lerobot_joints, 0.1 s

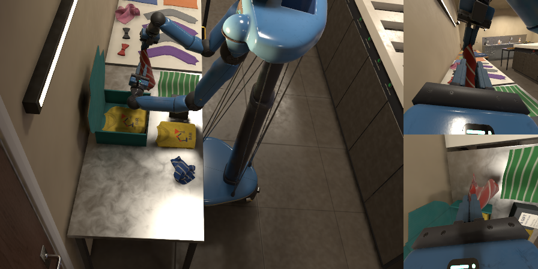R joints -19 20 107 -10 -110 -99, 565 -83 306, 33 -5 -94, -87 -41 -28, 6. L joints 4 14 64 102 -88 62, 536 27 272, 15 -97 20, -95 -20 -25, 24. Torso joints 813. Base. Camera 53 1448 1653, 4 -62 -79, -96 -23 13
{"right_j1.pos": -19.3, "right_j2.pos": 20.5, "right_j3.pos": 107.5, "right_j4.pos": -9.6, "right_j5.pos": -110.2, "right_j6.pos": -99.0, "right_grip.pos": 7, "left_j1.pos": 3.7, "left_j2.pos": 13.6, "left_j3.pos": 63.7, "left_j4.pos": 102.5, "left_j5.pos": -87.7, "left_j6.pos": 61.9, "left_grip.pos": 25, "t1.pos": 812.9, "forward.pos": 0.0, "left.pos": 0.0, "turn_left.pos": 0.0}

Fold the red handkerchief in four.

{"right_j1.pos": -21.5, "right_j2.pos": 20.4, "right_j3.pos": 108.4, "right_j4.pos": -17.0, "right_j5.pos": -108.6, "right_j6.pos": -105.6, "right_grip.pos": 3, "left_j1.pos": 3.7, "left_j2.pos": 13.6, "left_j3.pos": 63.7, "left_j4.pos": 102.5, "left_j5.pos": -87.7, "left_j6.pos": 61.9, "left_grip.pos": 25, "t1.pos": 812.9, "forward.pos": 0.0, "left.pos": 0.0, "turn_left.pos": 0.0}
